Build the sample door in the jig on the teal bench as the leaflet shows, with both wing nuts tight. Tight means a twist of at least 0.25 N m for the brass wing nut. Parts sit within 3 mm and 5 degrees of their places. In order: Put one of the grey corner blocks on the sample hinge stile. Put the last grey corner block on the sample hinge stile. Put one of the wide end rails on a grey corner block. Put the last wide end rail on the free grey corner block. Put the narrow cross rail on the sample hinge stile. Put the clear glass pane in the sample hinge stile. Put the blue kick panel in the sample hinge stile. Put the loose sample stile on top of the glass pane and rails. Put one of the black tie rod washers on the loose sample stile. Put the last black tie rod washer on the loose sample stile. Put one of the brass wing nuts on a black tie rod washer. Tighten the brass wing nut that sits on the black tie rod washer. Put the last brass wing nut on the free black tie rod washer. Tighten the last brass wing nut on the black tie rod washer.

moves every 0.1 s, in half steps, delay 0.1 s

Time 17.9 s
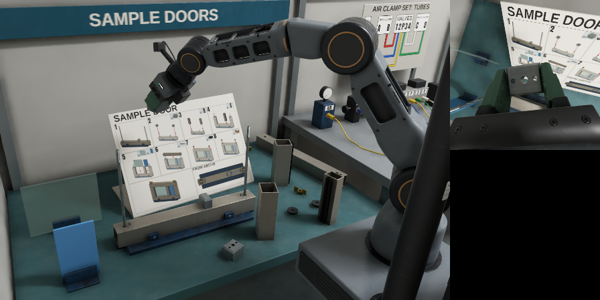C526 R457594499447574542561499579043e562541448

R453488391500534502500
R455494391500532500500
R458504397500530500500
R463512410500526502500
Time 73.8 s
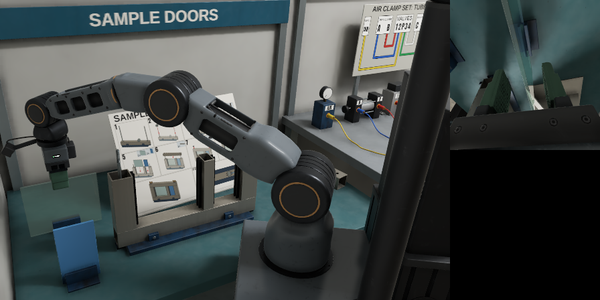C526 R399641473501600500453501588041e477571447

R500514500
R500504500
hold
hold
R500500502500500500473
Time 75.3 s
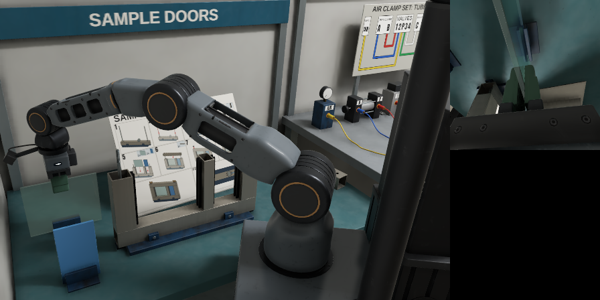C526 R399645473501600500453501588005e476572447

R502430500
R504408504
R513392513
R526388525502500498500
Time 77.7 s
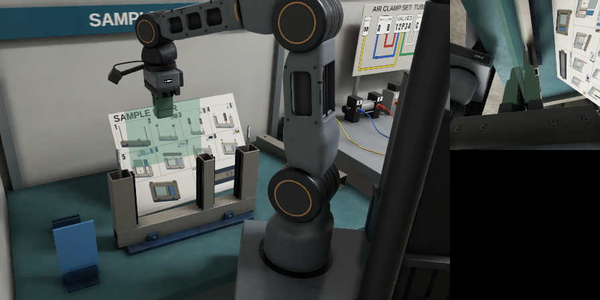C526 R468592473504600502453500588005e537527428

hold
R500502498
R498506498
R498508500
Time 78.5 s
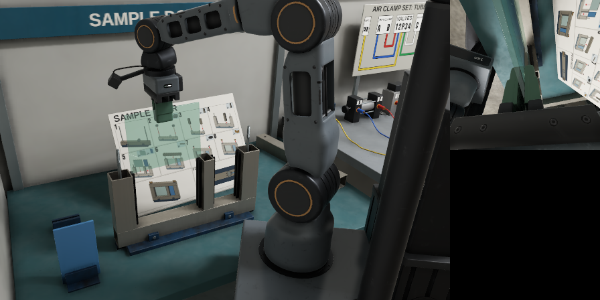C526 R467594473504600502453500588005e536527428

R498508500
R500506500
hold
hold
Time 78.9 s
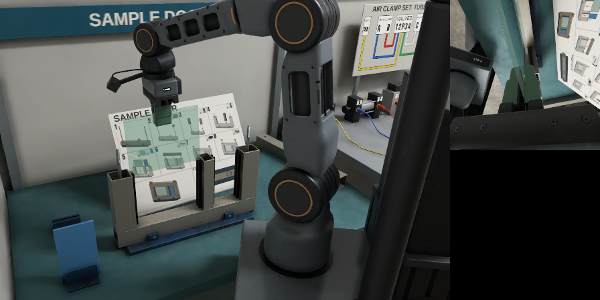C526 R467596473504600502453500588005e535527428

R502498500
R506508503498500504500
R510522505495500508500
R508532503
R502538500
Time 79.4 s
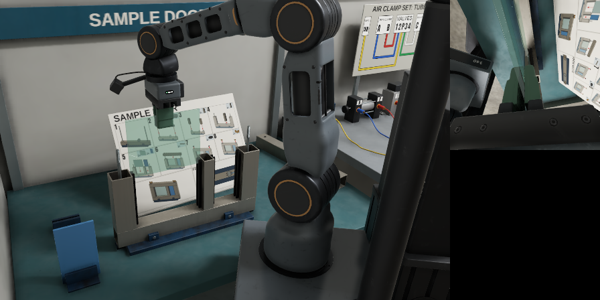C526 R468599473501600500453501588005e536527428

R500552500
R500568500
R500576500
R500576500
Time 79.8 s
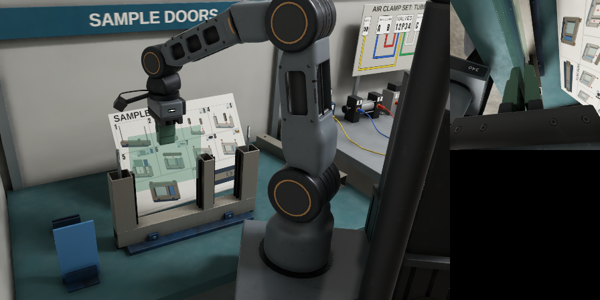C526 R468611473501600500453501588005e533528430

R502568500
R502556500
R500540498
R500528498
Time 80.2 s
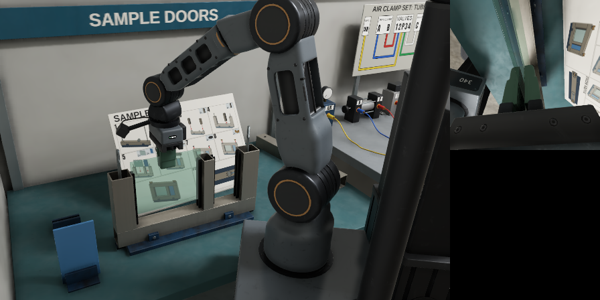C526 R468626473501600500453501588005e527529434

R500518500
R500512500
R500506500
hold
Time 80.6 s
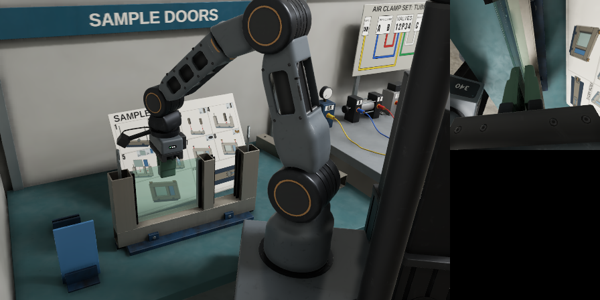C526 R468631473501600500453501588005e525530436

R502498500
hold
R500500500500502500515
hold
R500500500500500500500
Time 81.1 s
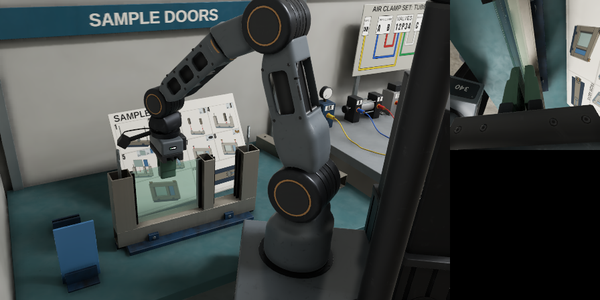C526 R468632473501600500453501588005e524530436

hold
hold
hold
hold
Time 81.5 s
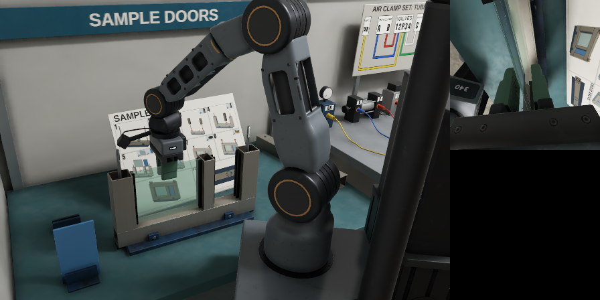C526 R468632473501600500453501588020e525530436

hold
R500480500500500500507
R500458498
R499434492
R492422479
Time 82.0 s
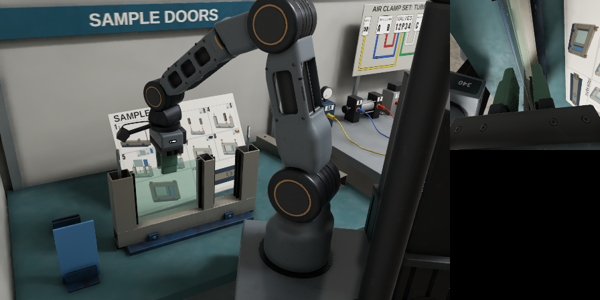C526 R468626473501600500453500588026e527529435

R479434444
R469456410
R459484391
R449506388
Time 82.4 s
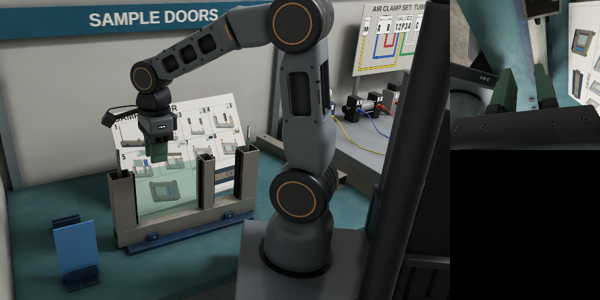C526 R462613456501600501453500588027e534528427

R432518397
R415520409
R401520426
R393524441
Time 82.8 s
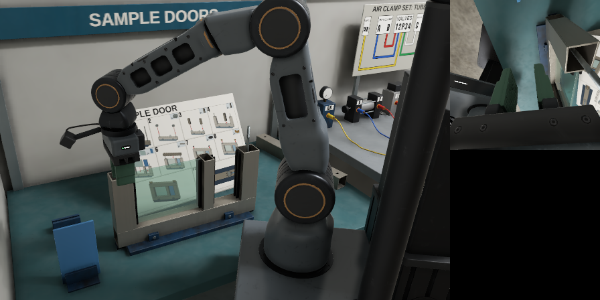C526 R447616438501600501453500588027e525529427

R398534454
R413546465
R440556478
R465558488
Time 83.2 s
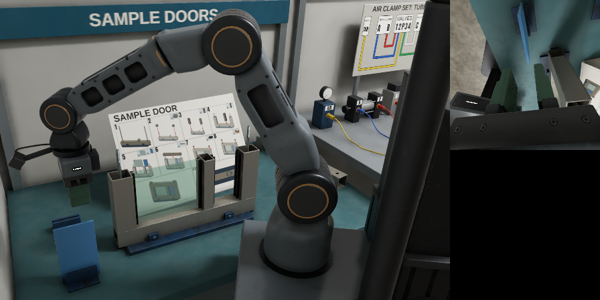C526 R427624428501600501453500588027e506537425

R484550494
R494536497
R500518500
hold
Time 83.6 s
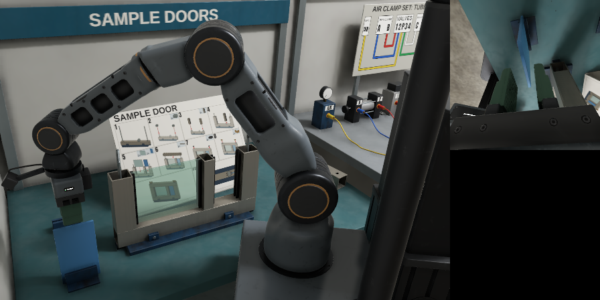C526 R424633427501600500453500588027e498541425

hold
R500500500
R500502500
R498512500
R498524500500498500500
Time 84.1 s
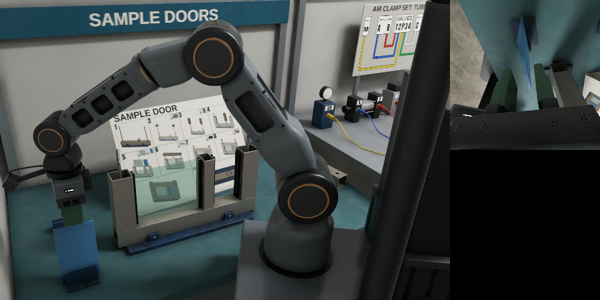C526 R424634427501600500453500588027e498541425

R500536500
R502542500
R500538500
R500530500
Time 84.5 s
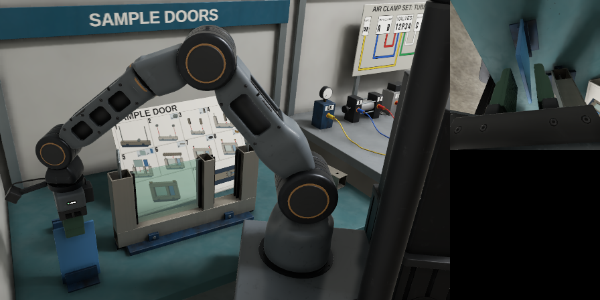C526 R424642427501600500452500588027e495544425

R500516500
hold
hold
R500500500500500500473
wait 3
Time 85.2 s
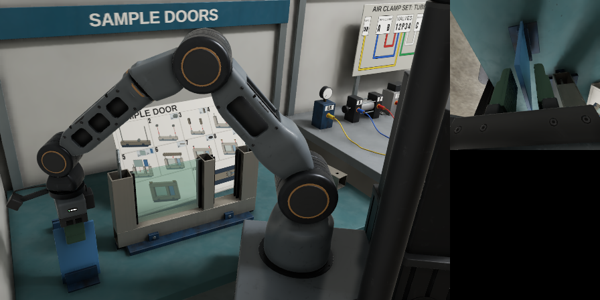C526 R424645427501600500452500588027e493545425

hold
hold
hold
hold
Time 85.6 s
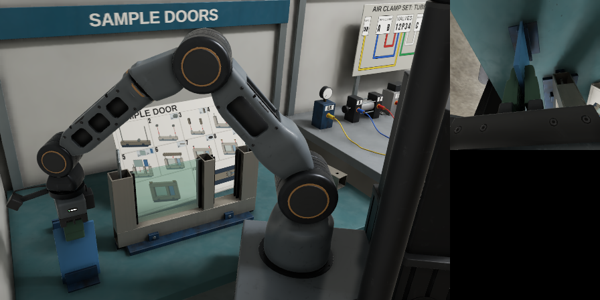C526 R424645427501600500452500588005e493545425

R500496500
R500480500
R502458502
R512436505
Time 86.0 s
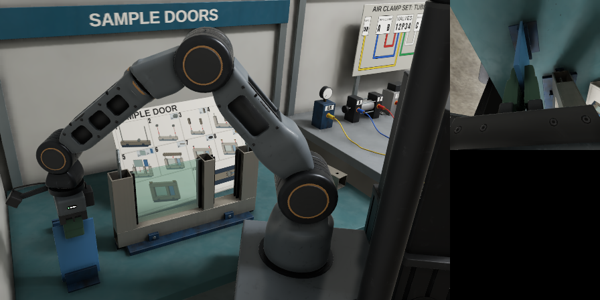C526 R424640427501600500452500588004e495543425

R529422513
R560422524
R587430537498500502500
R602438544
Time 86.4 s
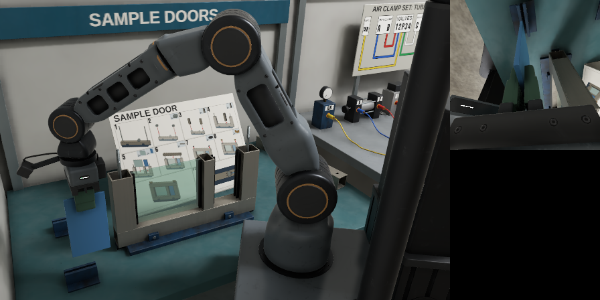C526 R434626431500600500452500588004e505537426

R606442547
R606444549500500500500
R605444553500500502500
R603446558
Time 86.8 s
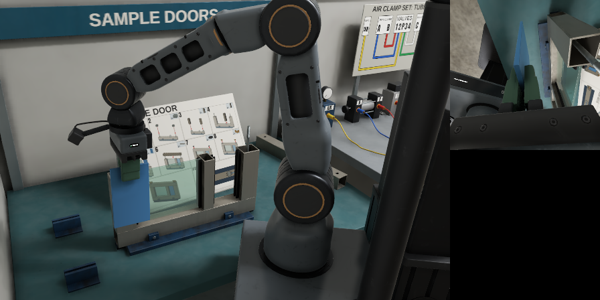C526 R456613442498600499452500588004e530528426

R596446562500500500500
R590446569
R587444577500500500500
R582444583498500502500
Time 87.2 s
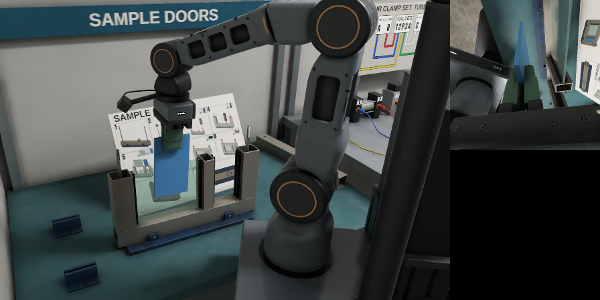C526 R477601456497600498453500588004e550527421

R576446588
R573448594500502500500
R569450595
R565460593500500500500
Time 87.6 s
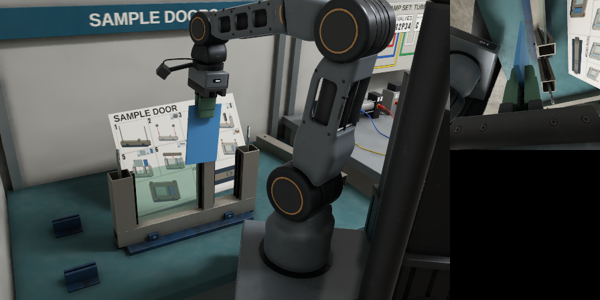C526 R493589475495600496453501588004e552528414

R560476586
R547502571502500500500
R535524550
R519532528500500500500
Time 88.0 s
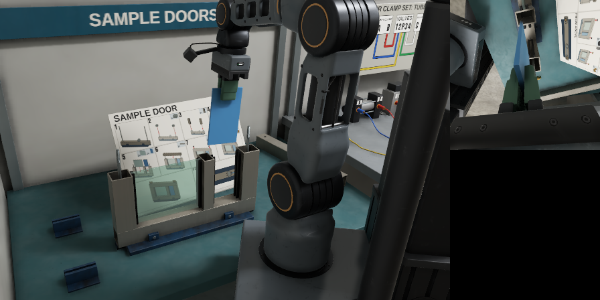C526 R505587492494600496453501588004e546527418

R507530511
R500520502
hold
hold
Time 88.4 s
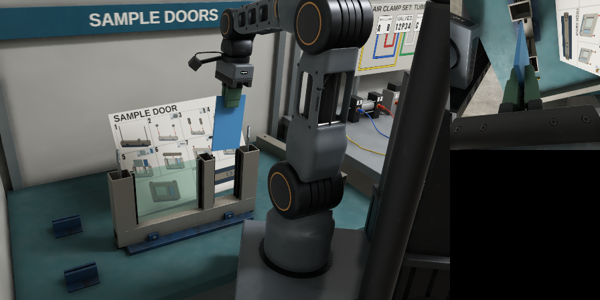C526 R506592494494600495453501588004e545527420

hold
R500502500
R500504500
R500508500
R500510500
R502510502
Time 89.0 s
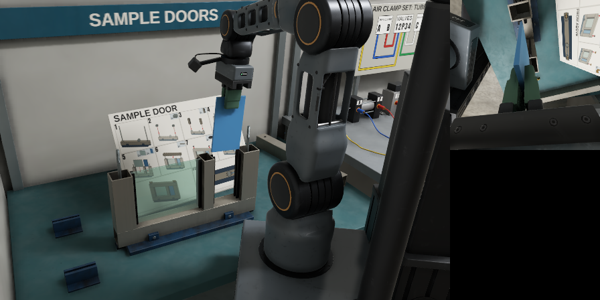C526 R506593494494600496453501588004e545527420

R504506502
R504506502
R502508500
R502510500
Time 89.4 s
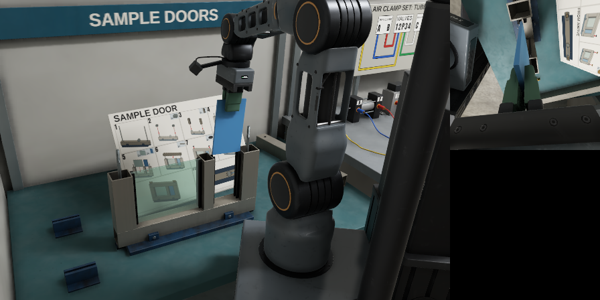C526 R507595494494600495453501588004e545527421

hold
hold
R498502500
R488512495505500492500
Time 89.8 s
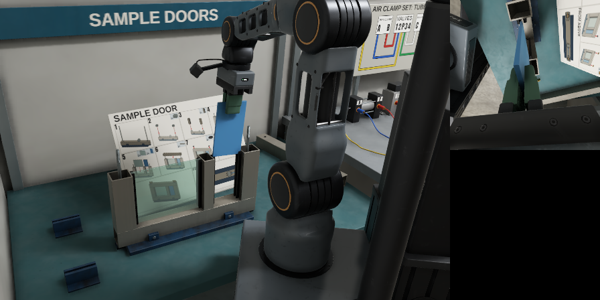C526 R507596494494600495453501588004e545527421

R483522490510500485500
R487532493
R496540498
R500556500
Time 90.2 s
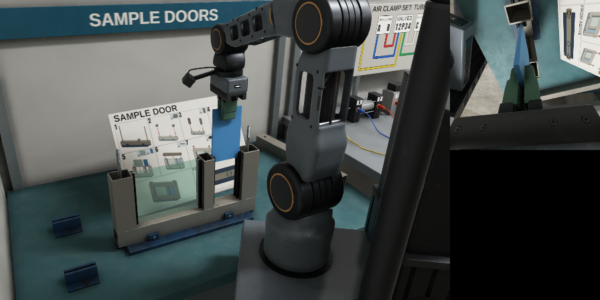C526 R504600493501600500453500588004e544527422

R500570500
R500578500
R500578500
R500568500
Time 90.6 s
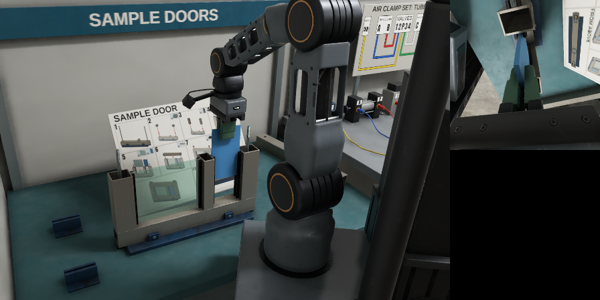C526 R504615493500600500453501588004e542527427

R500556500
R500542500
R500530500
R500520500
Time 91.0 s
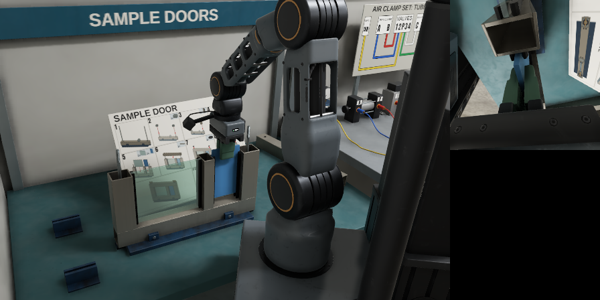C526 R504628493500600500453500588004e538528433

R500514500500500498500
R500508500
hold
hold
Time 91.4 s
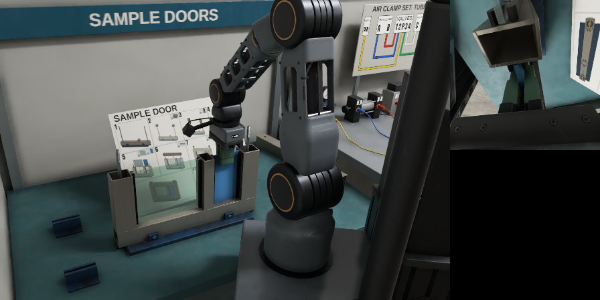C526 R504632493501600500453501588004e537528435

R500500500500500500515
hold
hold
hold
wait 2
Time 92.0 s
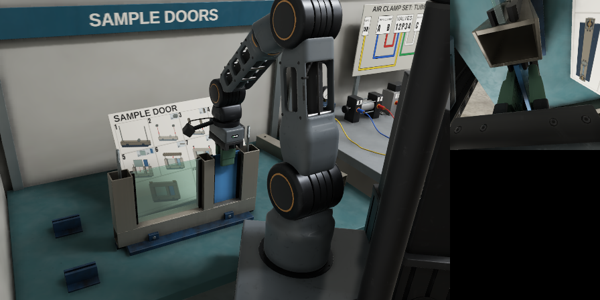C526 R504632493501600500453501588019e537528435

hold
hold
R500482500500500500540
R502460500500502500540
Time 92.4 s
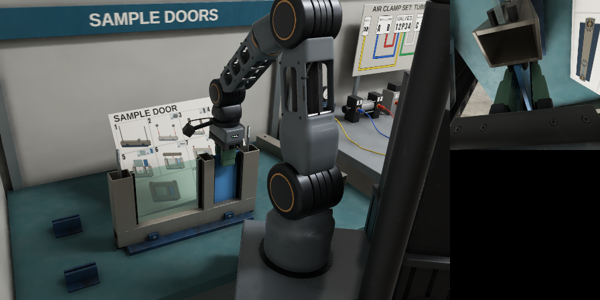C526 R505631493501600499453501588019e537528435

R512438503500508500540
R527430511500518500540
R562448524500528500540
R595476536500534500535
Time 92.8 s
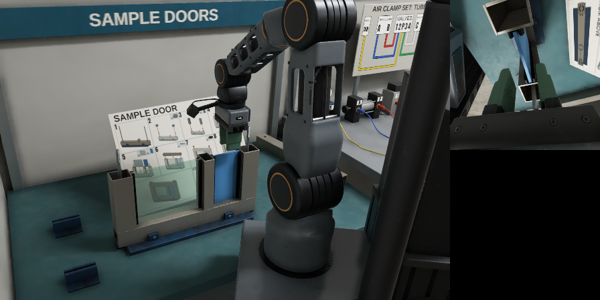C526 R509618494501600500462500592035e541527428

R612504543500536500500
R614520543500536500500
R612530547500536498500
R609536551500538498500
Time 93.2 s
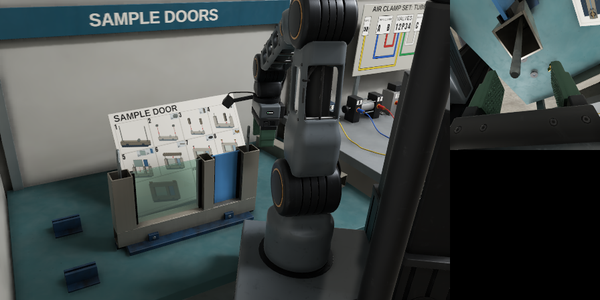C526 R533619503500600499488500599066e542527429

R603540560500538498500
R593540572500536498500
R582542585500536498500
R571542595500538498500
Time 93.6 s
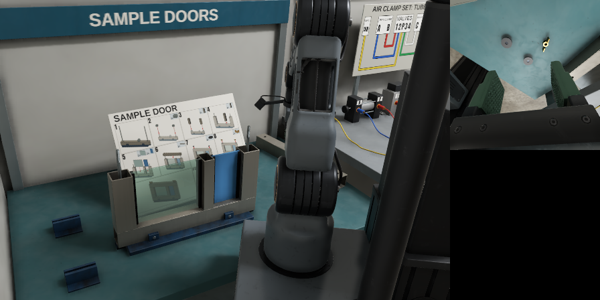C526 R554627518500600499516501599066e545530445

R558542604500538498500
R543542609500536498500
R531540614502536500500
R520540619502538500500
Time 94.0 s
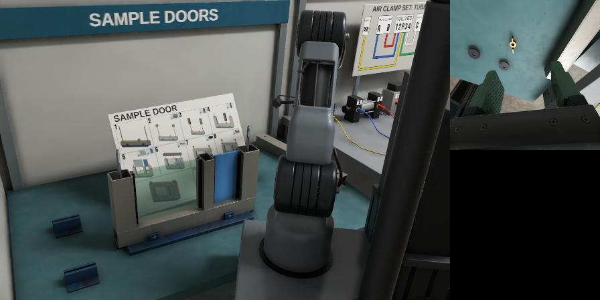C526 R565636540500600498542501591066e551540467

R516544618502538498500
R513550614502536498500
R510556601502534500500
R508560585502532500500
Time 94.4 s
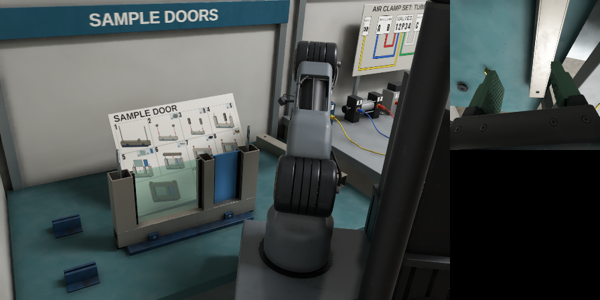C526 R568645565500600499566501575066e555560486

R506560561502526500500
R502560538500520500500
R500550518500512500500
R499536506
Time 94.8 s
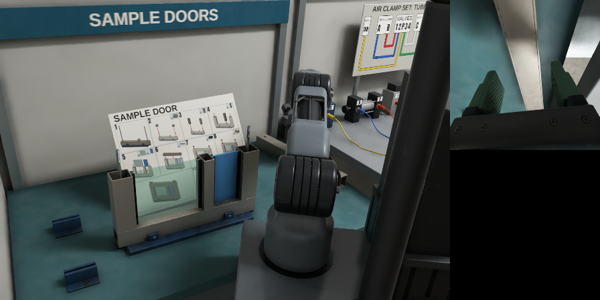C526 R570658577500600498578501562066e556581497

R500518502502502498500
hold
hold
hold
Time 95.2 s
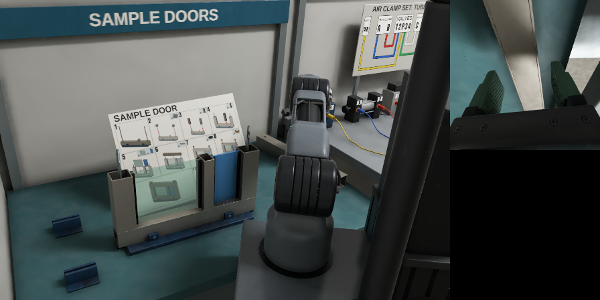C526 R570661577501600499579500561066e556584498

R498512500
R498524500
R500532500
R500532500
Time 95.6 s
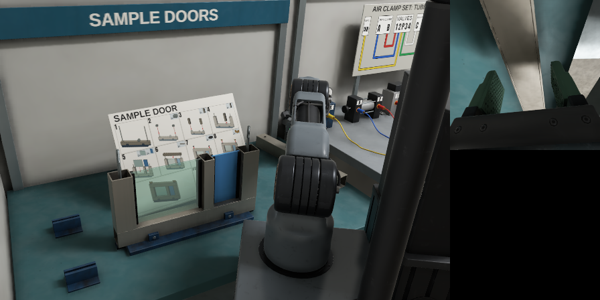C526 R569665577501600499579500561066e556585498

R500536500
R500536500
R500528500
R500518500
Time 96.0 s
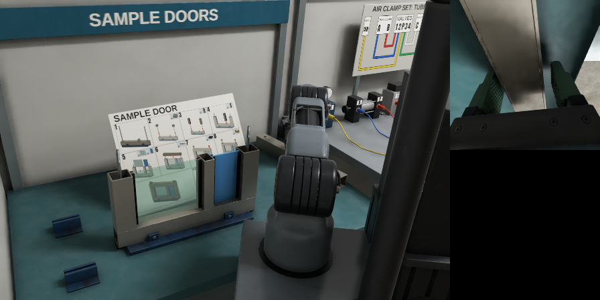C526 R569672577501600499579500561066e556590499

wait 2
R500500500
hold
R500500500500500500462
hold
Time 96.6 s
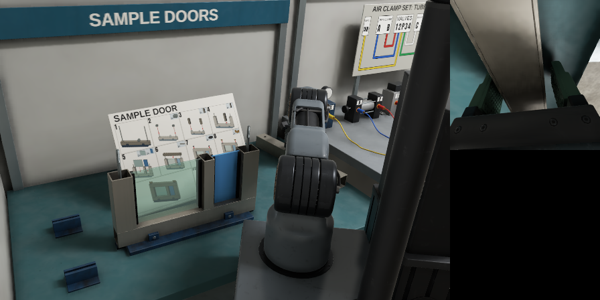C526 R569674577501600499579500561066e556592500

hold
hold
hold
hold
hold
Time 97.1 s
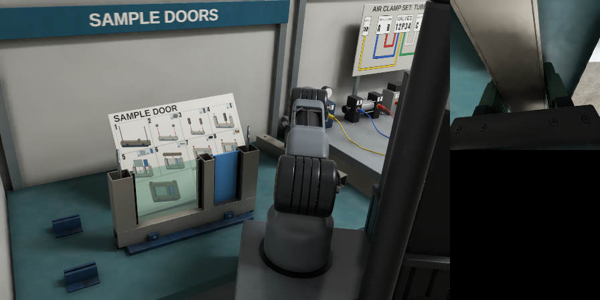C526 R569674577501600499579500561044e557592500

hold
R500496500
R500480500
R500456500
R500426500
